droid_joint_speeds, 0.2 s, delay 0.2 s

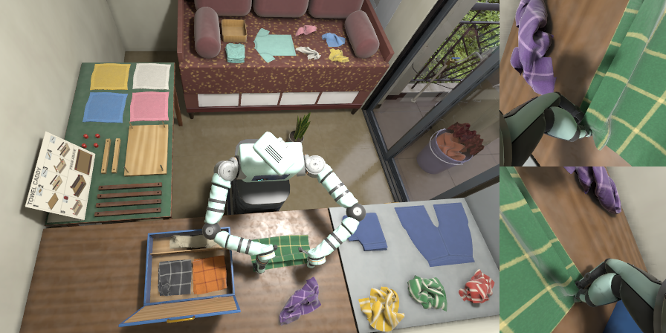R joints 75 35 -60 93 92 -121 98, 531 -90 28, -35 -26 -90, 92 6 -38, 0, tips 12 40 103, 22 39 105, 2 40 106. L joints 94 56 -92 92 113 -91 72, 515 210 29, -58 26 -77, -79 7 61, 0, tips 9 -34 105, 18 -41 105, 4 -44 107. Torso joints 163. Base. Camera 718 -289 1580, -44 13 -89, 10 99 9

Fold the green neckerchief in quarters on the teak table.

[0.02, -0.03, 0.02, -0.14, 0.05, 0.02, -0.11, 1.00, 0.000, 0.000, 0.000, 0.000, 0.000, 0.000, 0.000, 0.000, 0.000, 0.00, -0.17, 0.00, -0.38, 0.22, -0.14, -0.20, 1.00, 0.000, 0.000, 0.000, 0.000, 0.000, 0.000, 0.000, 0.000, 0.000, 0.000, 0.000, 0.000, 0.00]
